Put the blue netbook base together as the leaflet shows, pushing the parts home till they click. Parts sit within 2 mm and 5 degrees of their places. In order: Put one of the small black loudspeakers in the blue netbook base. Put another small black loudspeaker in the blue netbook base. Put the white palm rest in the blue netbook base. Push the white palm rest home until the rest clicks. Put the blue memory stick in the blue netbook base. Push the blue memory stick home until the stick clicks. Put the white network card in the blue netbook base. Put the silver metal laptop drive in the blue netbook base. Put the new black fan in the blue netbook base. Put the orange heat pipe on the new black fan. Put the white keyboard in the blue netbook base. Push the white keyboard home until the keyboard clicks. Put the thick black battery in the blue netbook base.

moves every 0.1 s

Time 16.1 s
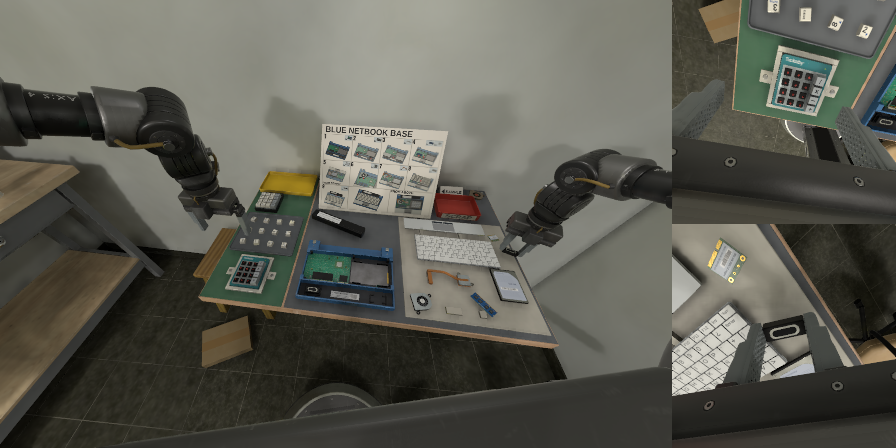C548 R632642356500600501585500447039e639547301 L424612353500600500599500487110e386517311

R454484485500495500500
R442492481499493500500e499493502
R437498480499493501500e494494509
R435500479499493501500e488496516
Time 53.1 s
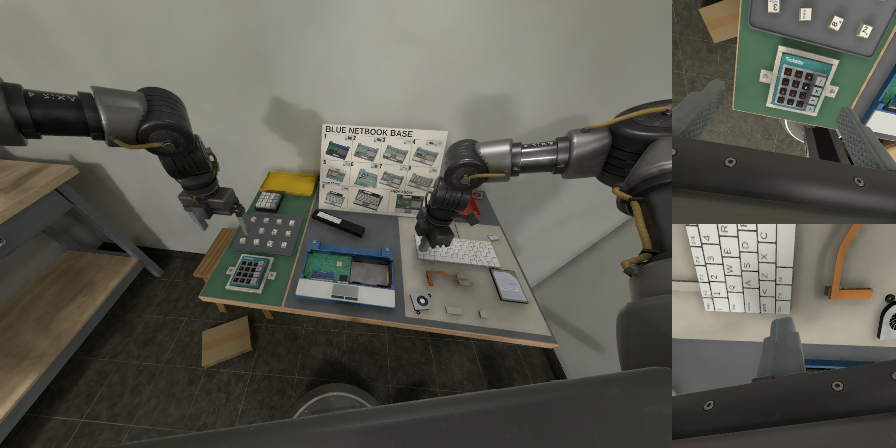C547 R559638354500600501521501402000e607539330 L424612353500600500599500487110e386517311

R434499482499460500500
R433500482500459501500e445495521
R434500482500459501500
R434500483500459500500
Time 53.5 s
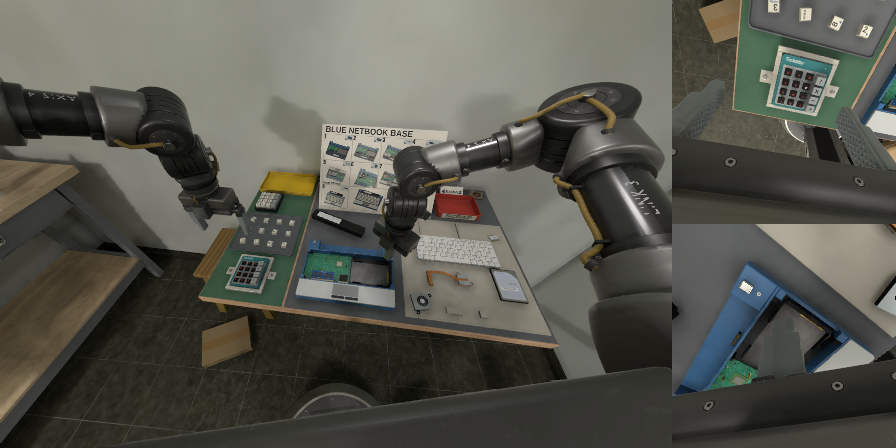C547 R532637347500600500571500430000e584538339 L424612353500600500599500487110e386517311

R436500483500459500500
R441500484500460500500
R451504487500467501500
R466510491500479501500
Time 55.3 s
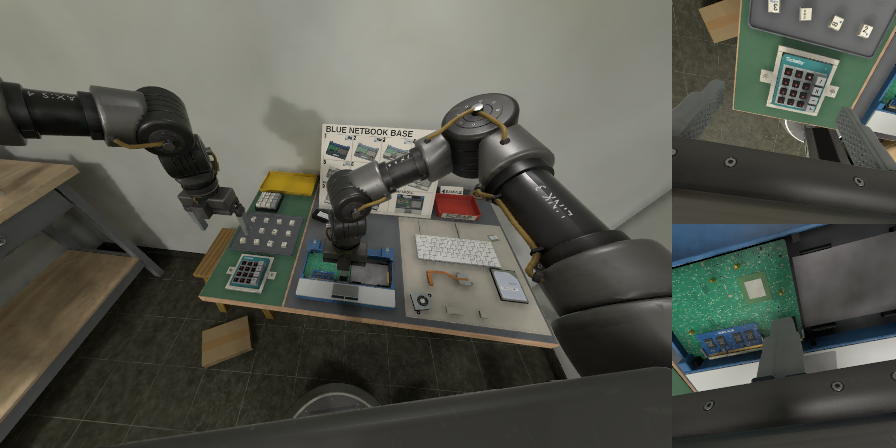C547 R503645339500600500599500486000e554543343 L424612353500600500599500487110e387517311

R503489500
R509480502500502500500
R525481507500514500500
R542491511500528500537
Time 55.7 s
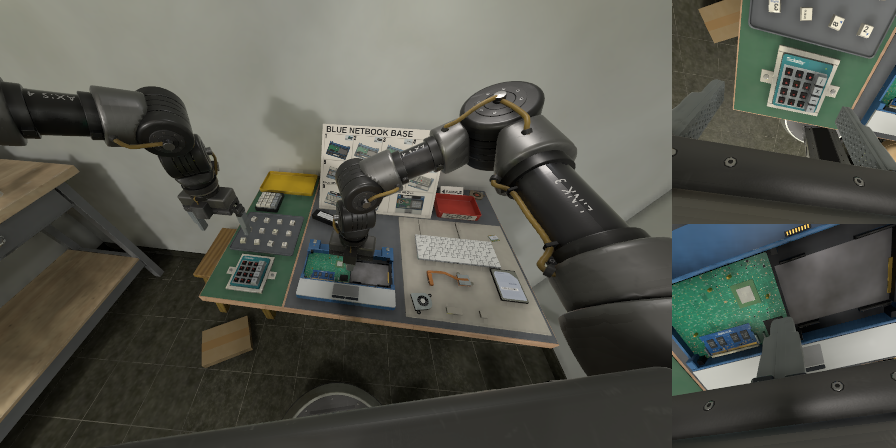C547 R510639341500600500596500473000e560539343 L424612353500600500599500487110e387517311

R556498515500537500500
R562500516500540500500e560501493
R565500517499541500500e562499488
R565500516499540500500e561501484
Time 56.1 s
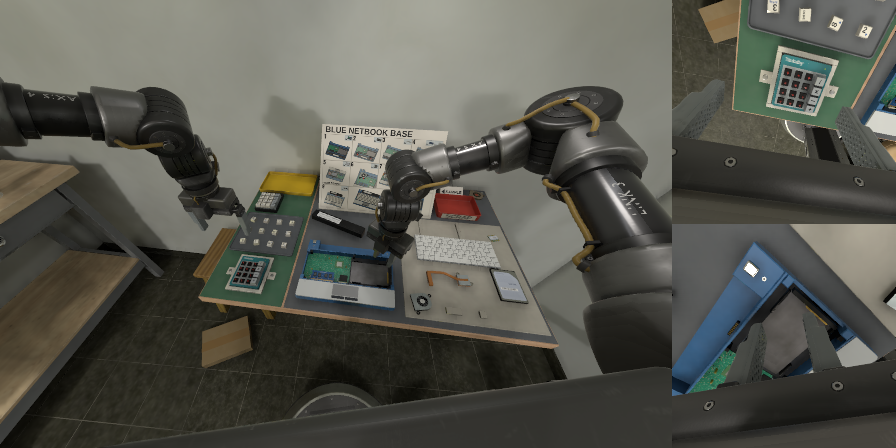C548 R534639347499600500567500426037e584539339 L424612353500600500599500487110e386517311

R564500516500539500500e557503481
R565500517500540499500e552501479
R564501517500540500500
R564500518500541500500
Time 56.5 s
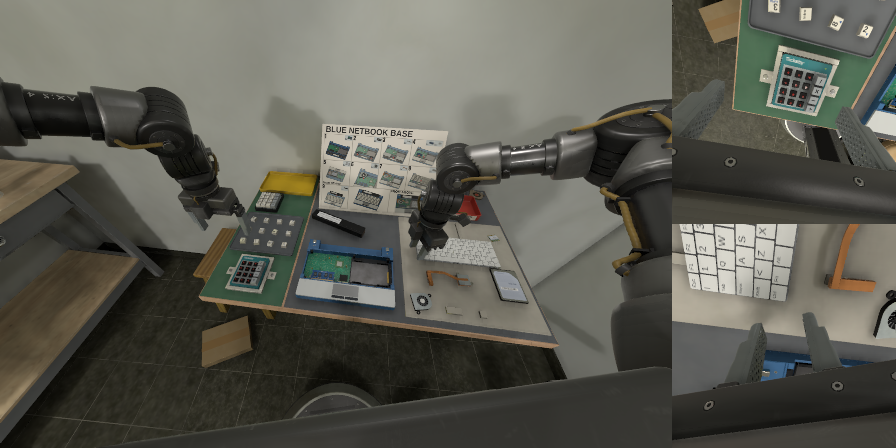C548 R561639354499600500516500401037e606540331 L424612353500600500599500487110e386517311

R564500517500541500500
R565500517500540499500
R565500517500540499500e529503478
R564500517500540500500e524502480
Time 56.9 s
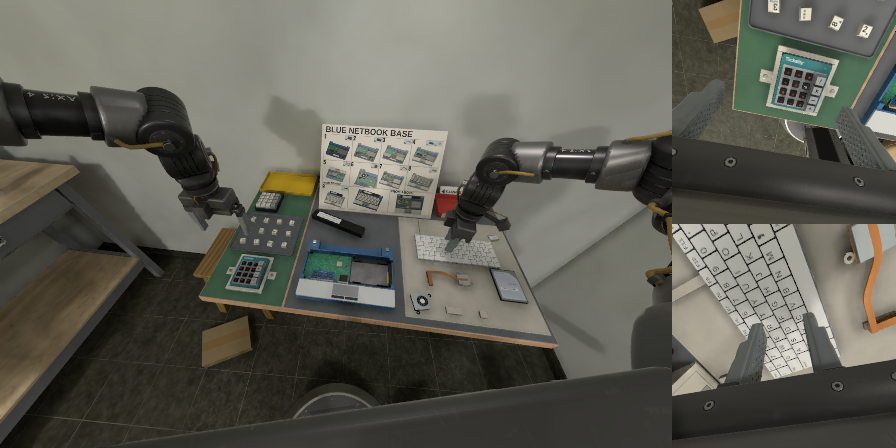C547 R587640361499600500459499409037e621543321 L424612353500600500599500487110e386518311

R563500517500540500500
R564500516500540499500
R564500517500540499500
R564500517500540499500
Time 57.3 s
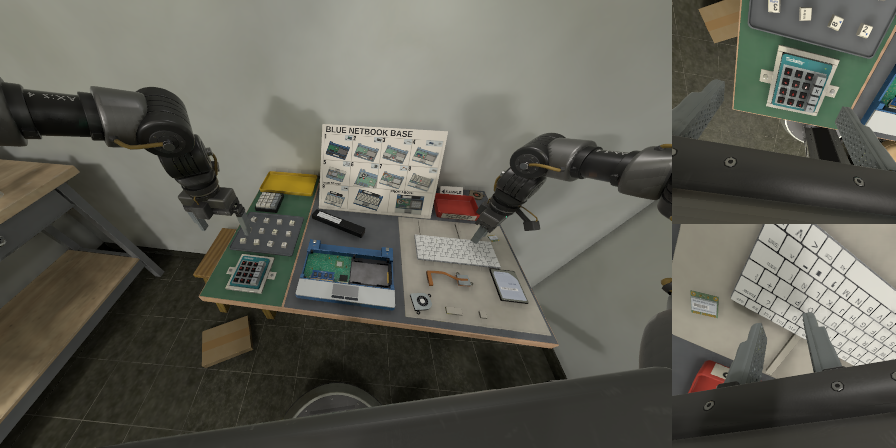C547 R614640368499600499416499446037e628545315 L424612353500600500599500487110e386517311

R559500516500538500500
R551501514500534500500
R533505509500522499500
R516509505501509499500
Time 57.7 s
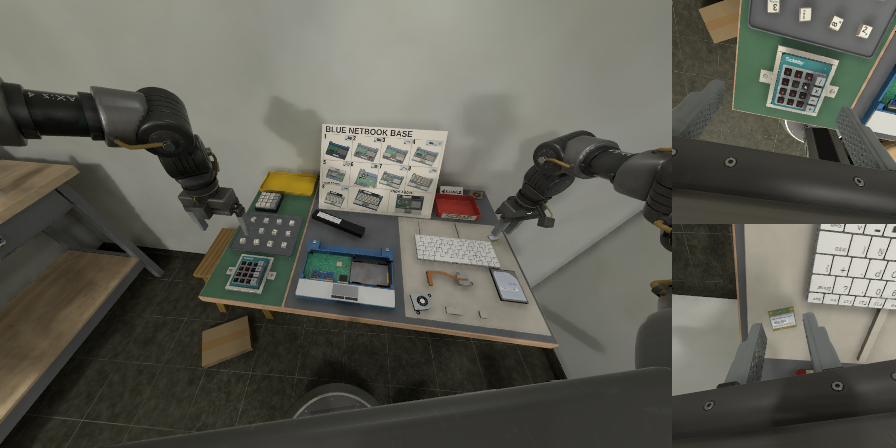C548 R632641373499600499401499483037e627549316 L424612353500600500599500487110e386517311

R505507502
hold
R499500500
hold
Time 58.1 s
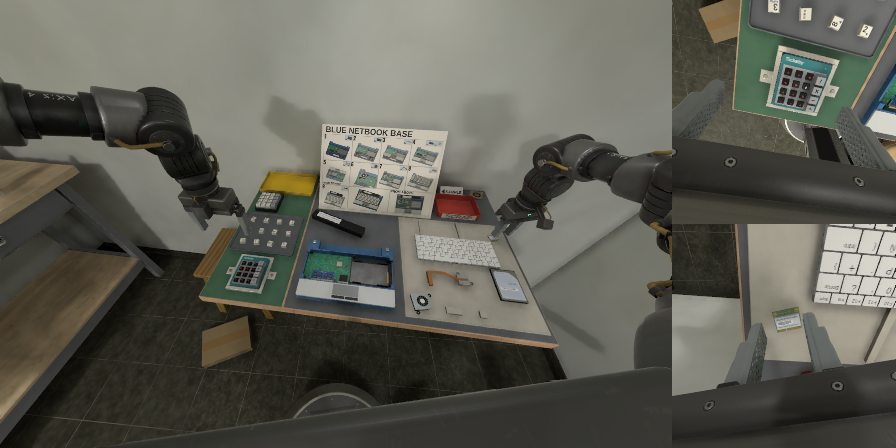C547 R633642373499600500401499483037e627551316 L424612353500600500599500487110e386517311

hold
hold
R499504503500500500507
R497509506
R497513506499500499500e488506510
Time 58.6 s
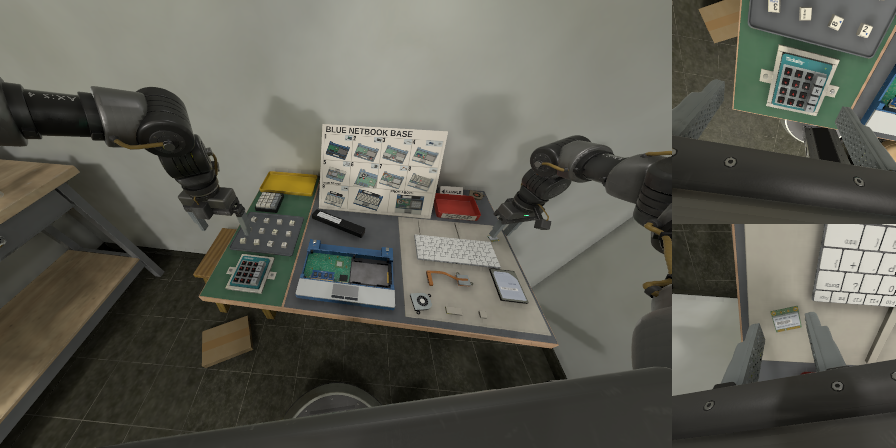C547 R632644374499600500401499483044e625552318 L424612353500600500599500487110e386517311

R498514504e491505508
R500513501
R500510499
R500506499
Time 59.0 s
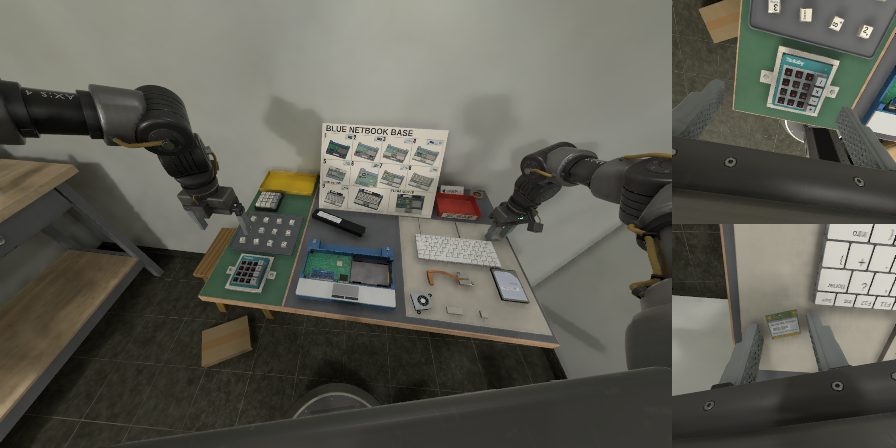C548 R632649375500600499401500483044e623553320 L424612353500600500599500487110e387517311

hold
R500500500
hold
hold
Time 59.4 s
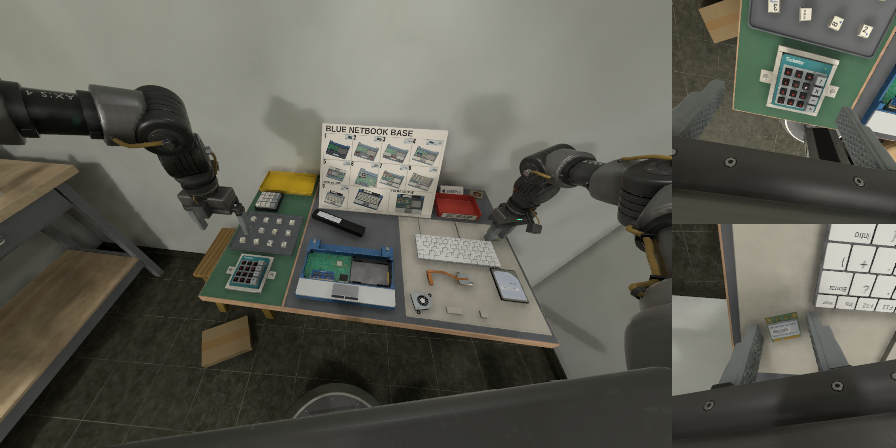C547 R632649375500600499401500483044e623554320 L424612353500600500599500487110e387517311

R500500500500500500460
R500500500500500500460
R500500500500500500460
R500500500500500500463
hold
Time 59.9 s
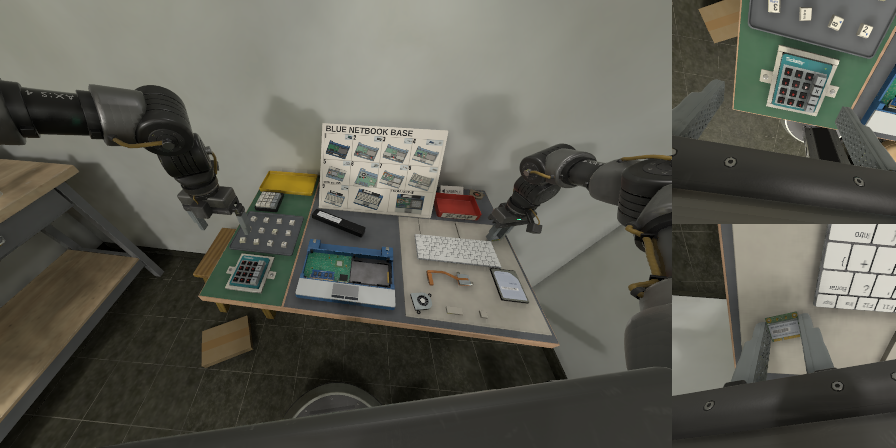C547 R632649375500600499401500483029e623554320 L424612353500600500599500487110e387517311

hold
R500500502
R501500504
R501500505
R500500503
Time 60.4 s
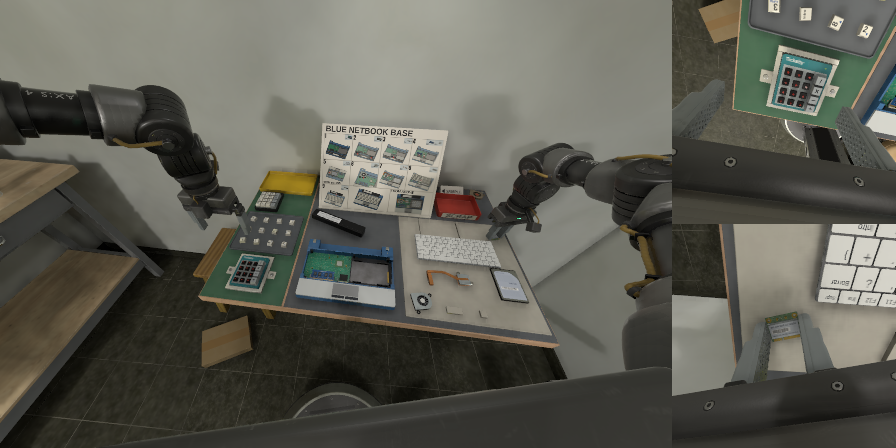C547 R632649376500600499401500483029e621554321 L424612353500600500599500487110e387517311

hold
hold
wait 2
R500500500500500500510
R500500500500500500509
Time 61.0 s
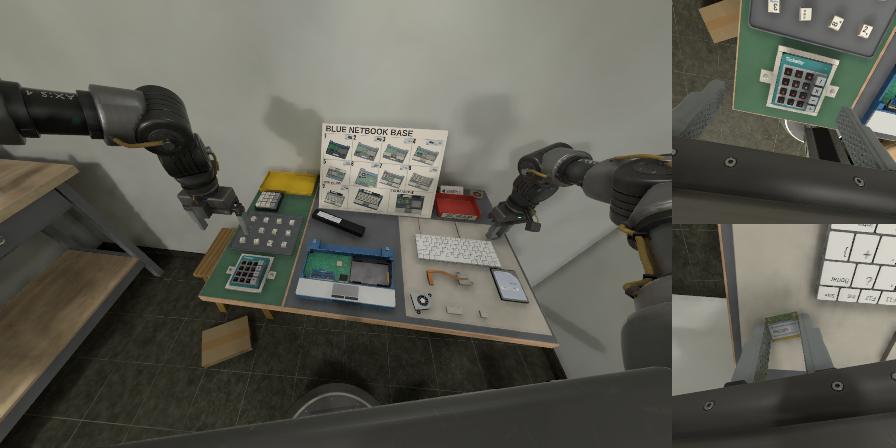C547 R632649377500600499401500483029e621554321 L424612353500600500599500487110e386517311

hold
hold
hold
hold
R500496500
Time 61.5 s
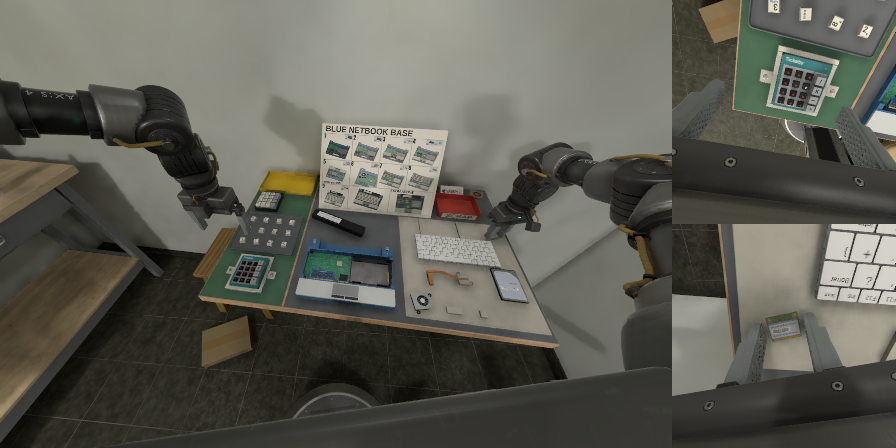C547 R632649377500600499401500483038e621554321 L424612353500600500599500487110e386517311

R500488500
R500478498
R500472495
R501479494500500500506
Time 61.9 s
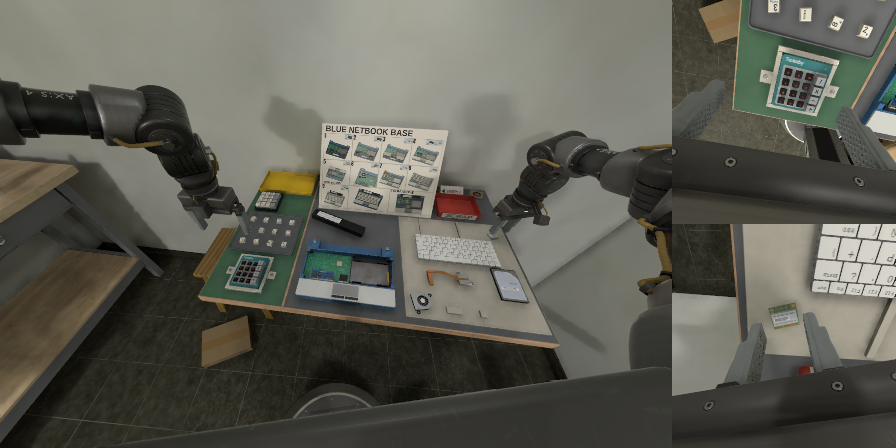C547 R632640375500600500401500483038e623550319 L424612353500600500599500487110e387517311

R501495495
R500506497
hold
R500502500
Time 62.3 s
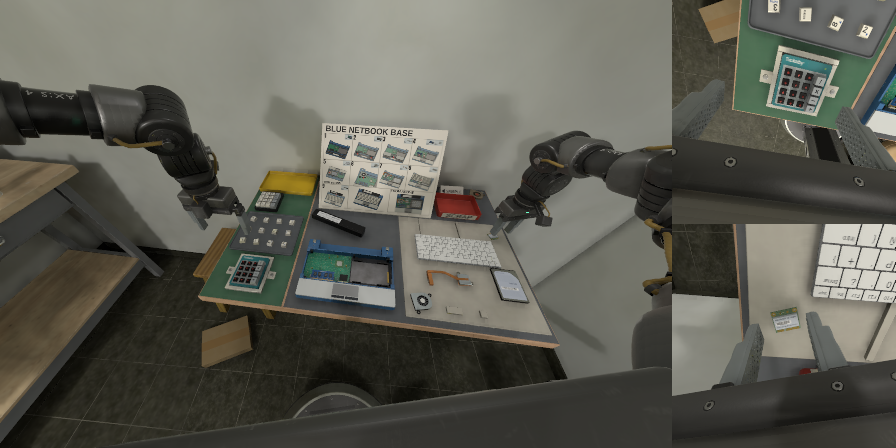C548 R632641374500600499401500483044e625549318 L424612353500600500599500487110e386517311

hold
hold
hold
hold
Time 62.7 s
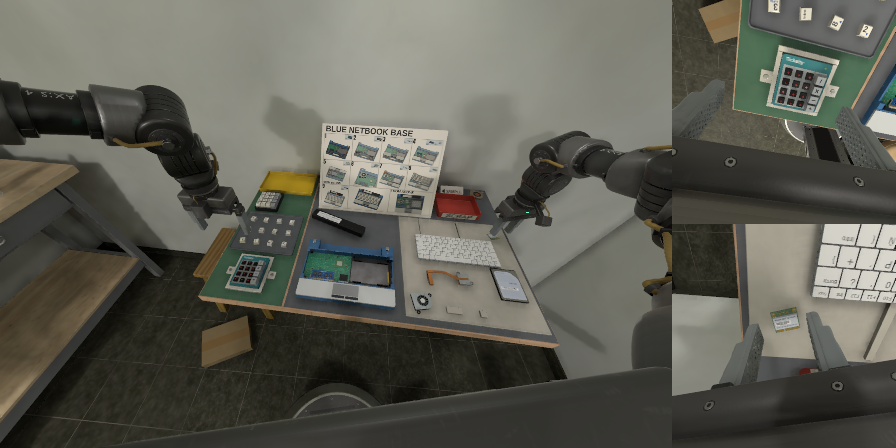C547 R632641374500600500401500483044e625549318 L424612353500600500599500487110e387517311

R500509500
R500518500
R500520500
R500517501
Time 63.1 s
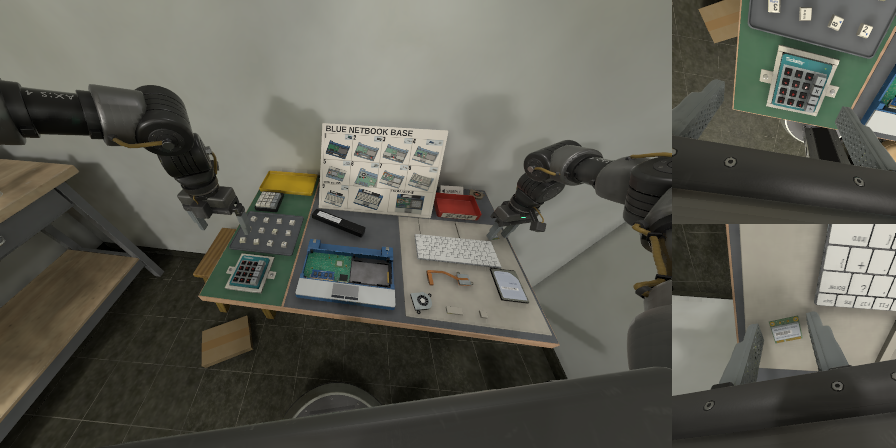C547 R632648375500600499401500483044e624553319 L424612353500600500599500487110e386517311

R500510501
hold
R499500500501500500500
hold
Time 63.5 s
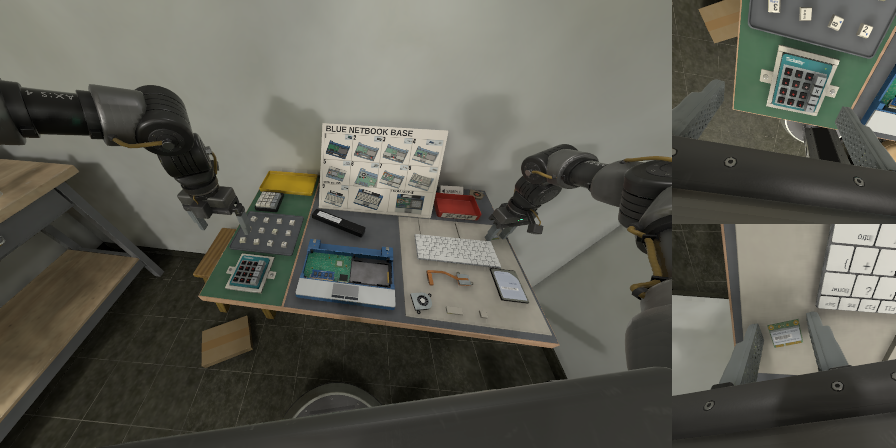C547 R632649375500600500401500483044e623554319 L424612353500600500599500487110e387517311

hold
hold
R500500500500500500460
R500500500500500500460
R500500500500500500460
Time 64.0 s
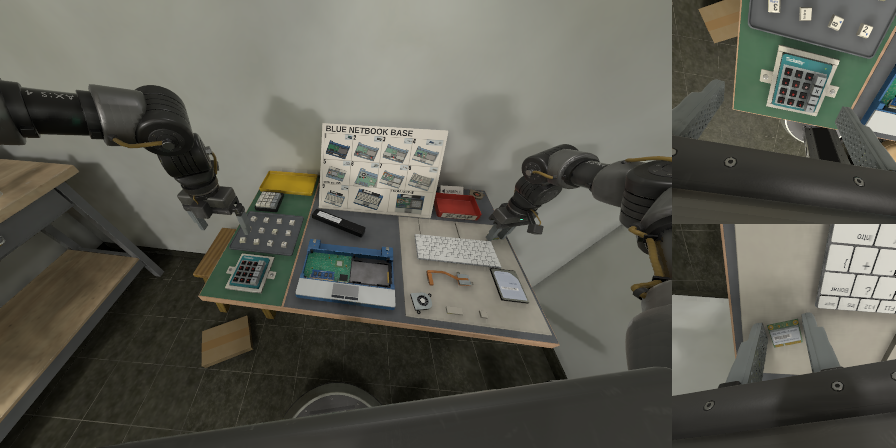C547 R632649375500600500401500483029e624554319 L424612353500600500599500487110e387517311

R500500499500500500471
hold
hold
R500493500
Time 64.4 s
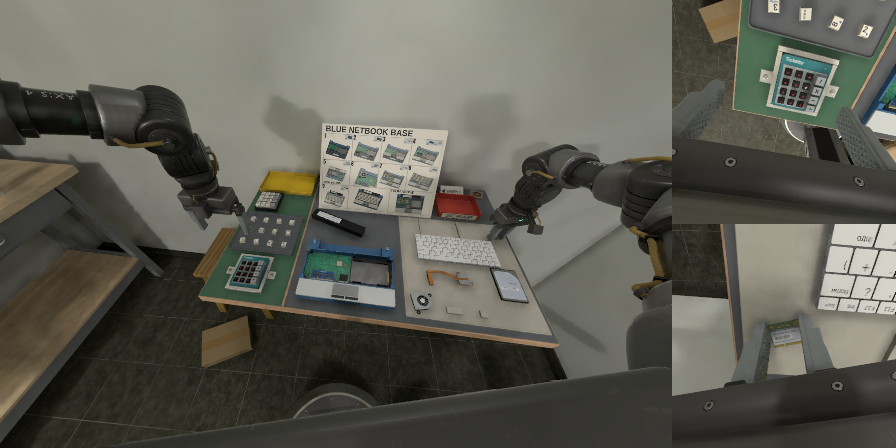C547 R632649374500600500401500483029e624554319 L424612353500600500599500487110e386517311

R500481500
R494472499500496500500
R483472495500489500500e507478493
R466479490500479500500e507479492
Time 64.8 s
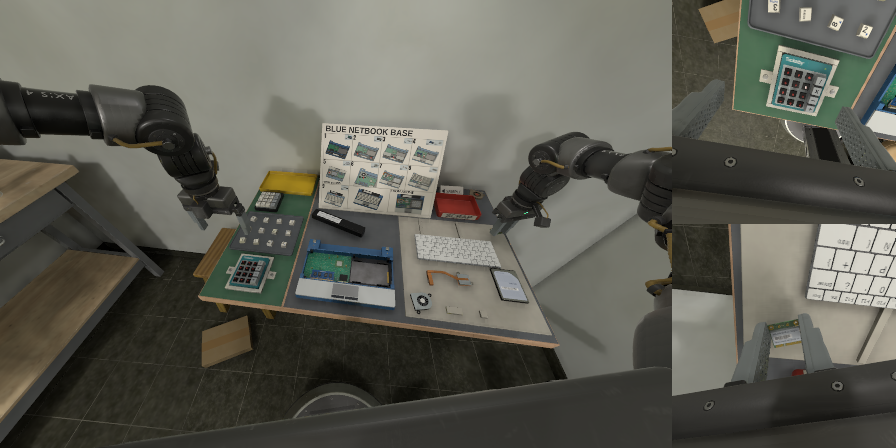C548 R629641374500600500403500477029e626548316 L424612353500600500599500487110e386517311

R449490486499469500500
R438498482499461500500
R433499482500458500500
R434499482500459501500e491492508
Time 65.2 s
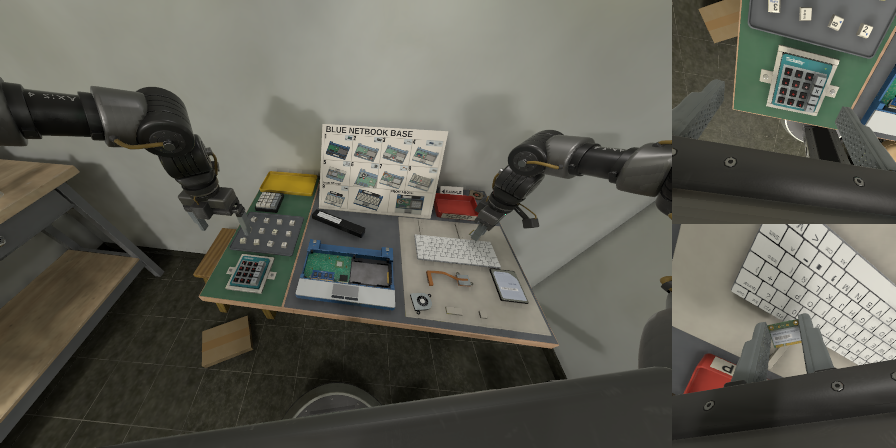C548 R606638367501600500426501433029e627544315 L424612353500600500599500487110e387517311

R433499482499459501500e483493515
R432500482499458500500e478494519
R433501481499458500500e474495521
R434500482500459500500e468493523
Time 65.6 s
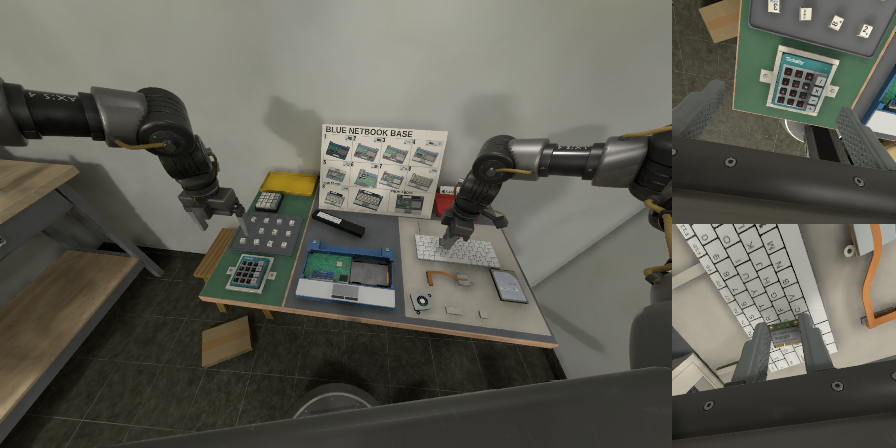C547 R579638360501600500476500403029e618542323 L424612353500600500599500487110e387517311

R434500482500459501500e463494524
R434500482500459501500e457496525
R434500481499459500500e452496525
R433499481500458500500
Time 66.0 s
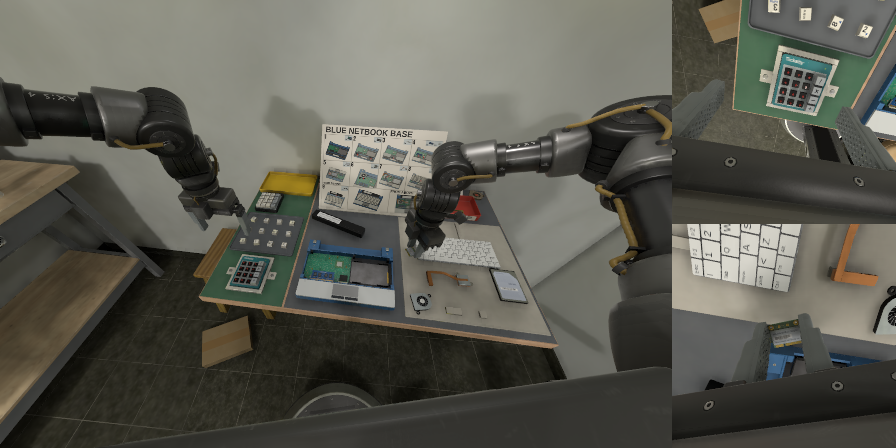C547 R555638354500600500527500404029e601539333 L424612353500600500599500487110e386517311

R434500482500459500500
R434499482500459501500
R434500482500459500500e438496514
R436500483500459500500e438495510
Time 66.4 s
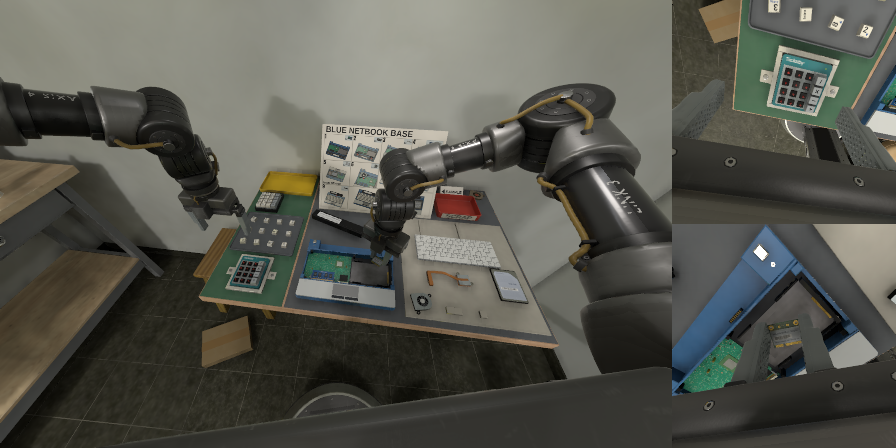C547 R525638345500600500581500441029e577538341 L424612353500600500599500487110e386517311

R441500484500460500500e442497506
R452504486500467501500e452501502
R467511490500480501500e467509501
R481518494500491500500e478514501
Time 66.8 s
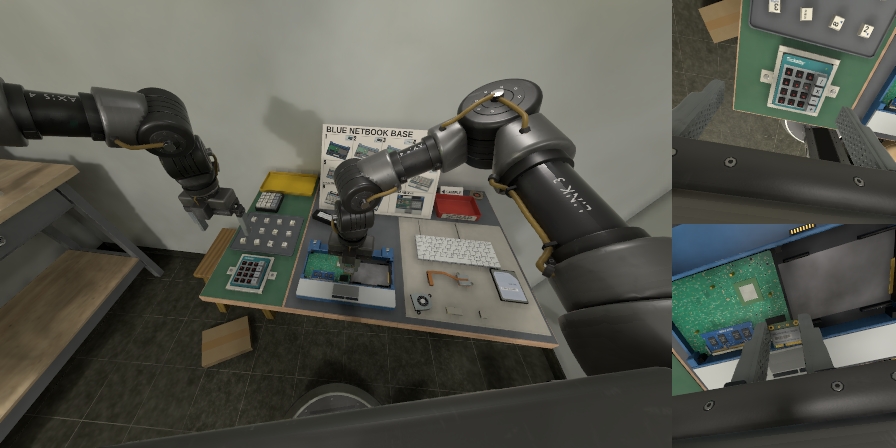C547 R507640340500600500598500481029e558539342 L424613353500600500599500487110e387518311

R492520498
R498517500
R500508500500500501500
hold
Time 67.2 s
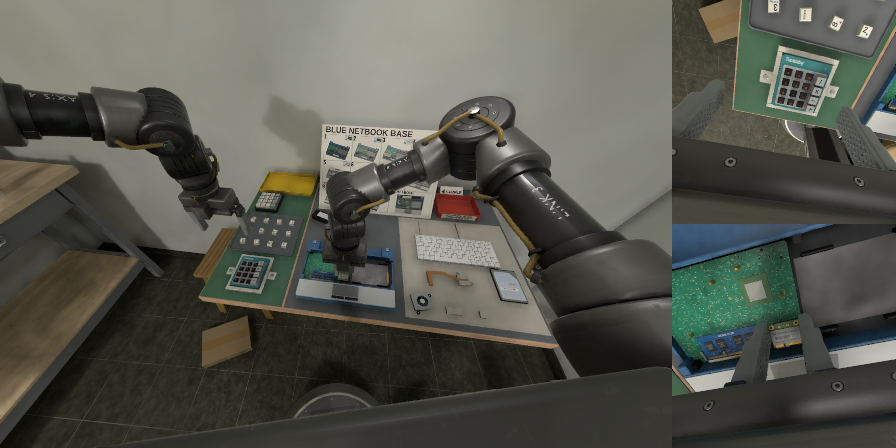C548 R503647339500600500599500486029e554544342 L424613353500600500599500487110e387517311

hold
hold
hold
R501501500
R501502499
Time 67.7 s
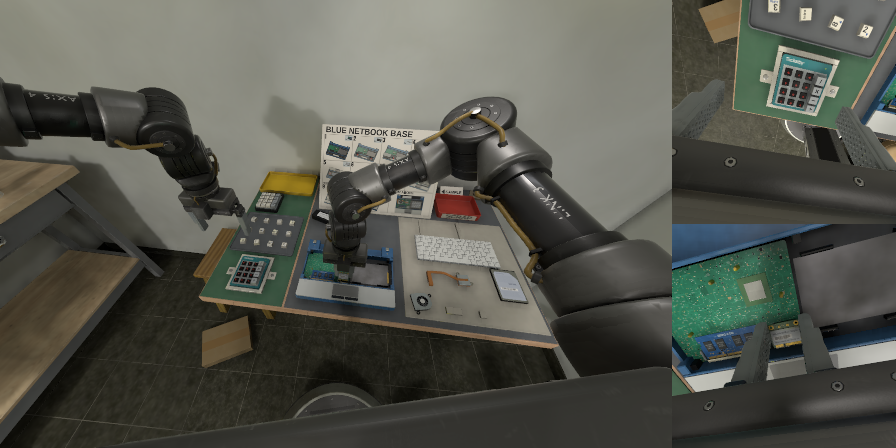C547 R503647339500600500599500486029e554544343 L424613353500600500599500487110e387518311

R500504499
R500504500
R500504500
hold
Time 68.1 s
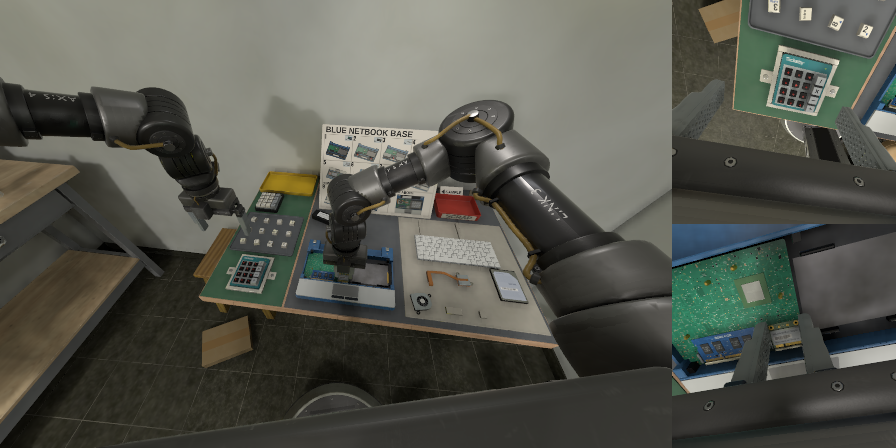C547 R503648339500600500599500486029e554546343 L424613353500600500599500487110e387518311

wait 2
R500501500
R500502500
R500503500
R500504500
R500504501
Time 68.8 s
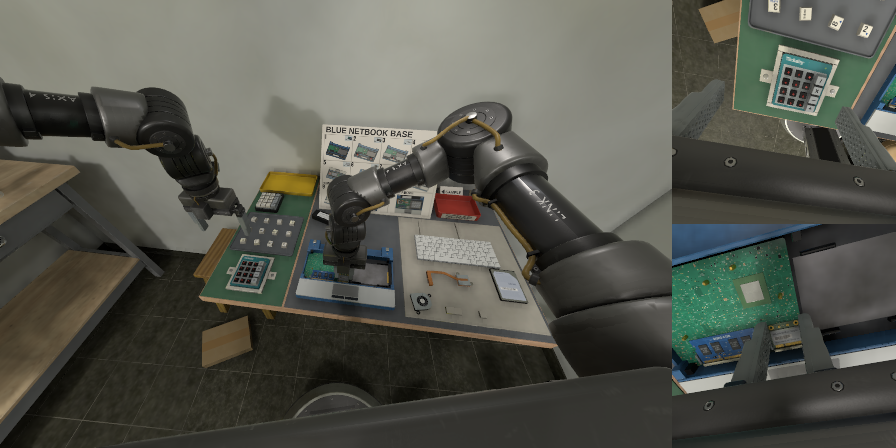C547 R503649339500600500599500486029e554546343 L424612353500600500599500487110e387518312

hold
R500501501
R500499501
R500498501
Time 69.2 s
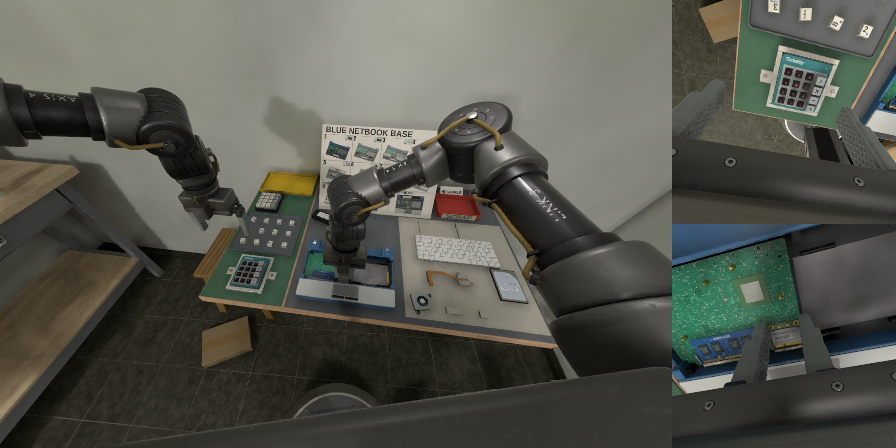C548 R503649339500600500599500486029e554546343 L424613353500600500599500487110e387518311

hold
hold
R500498499
hold
R500500500
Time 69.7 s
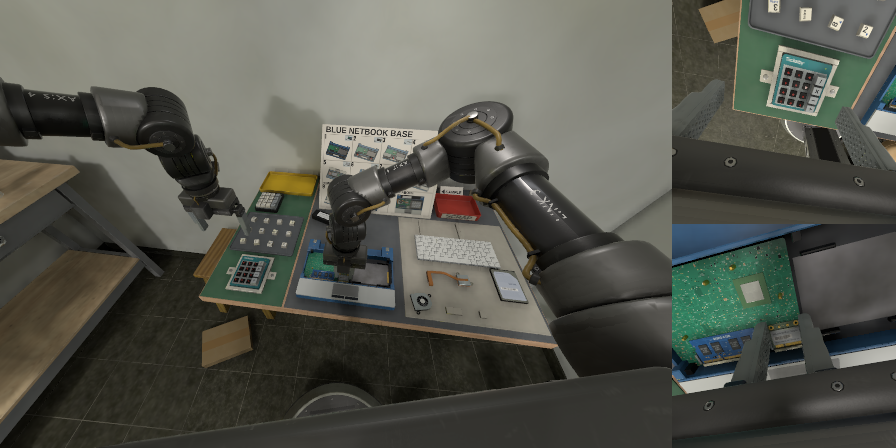C548 R503649339500600500599500485029e554546343 L424613353500600500599500487110e387517311

hold
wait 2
R500499500500500500510
R500499500500500500505
hold
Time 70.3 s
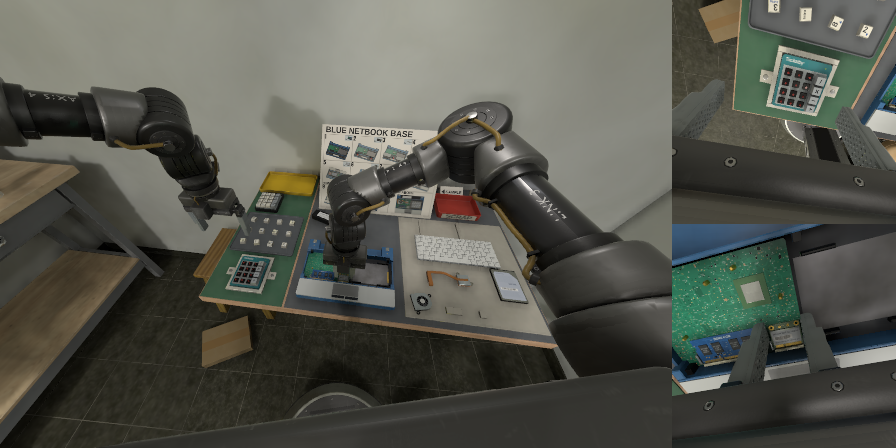C548 R503649339500600500599500485035e554546343 L424613353500600500599500487110e387517311

hold
R501496499
R502485499
R509476499
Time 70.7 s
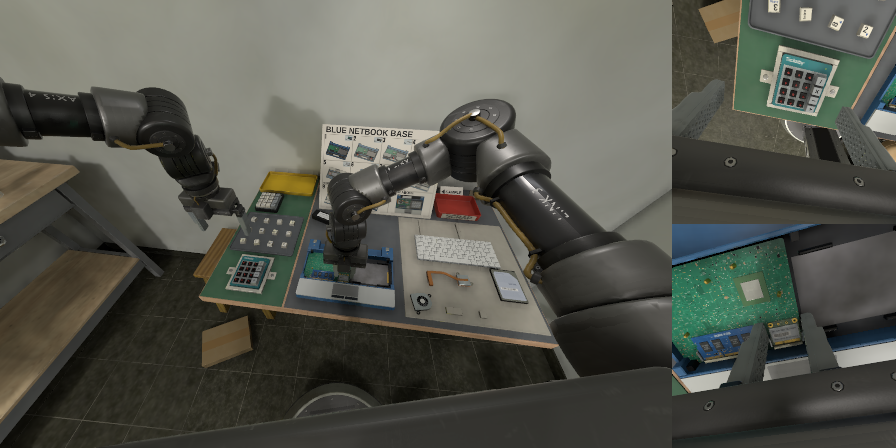C548 R503646339500600500599500485034e555544343 L424613353500600500599500487110e387518311

R526476498
R544484497500500500540
R558493497500500500540
R564498496500500500540e560494492
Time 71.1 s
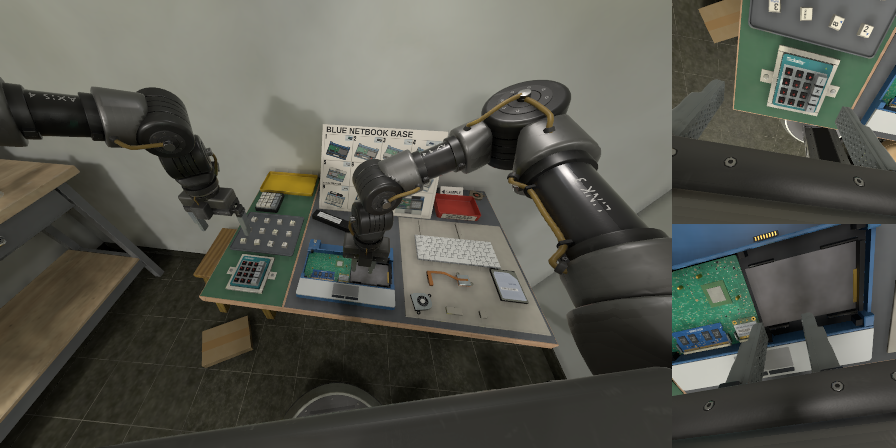C547 R519639338500600500599500486042e571538342 L424613353500600500599500487110e387518311

R566500495500500500540e562494487
R566500495500500499529e561495483
R565500495e563499478
R565499496
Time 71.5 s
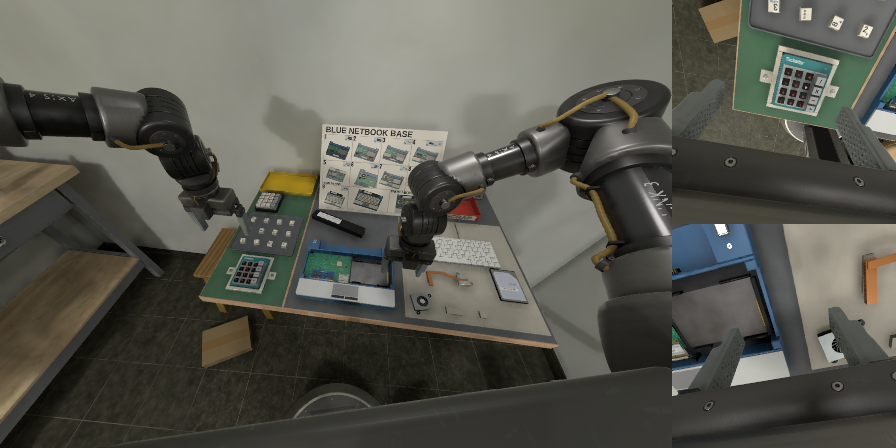C548 R542639337500600500599500485084e597537335 L424613353500600500599500487110e386518311

R566501495499500500500e569510465
R565500495
R567500495
R566499495
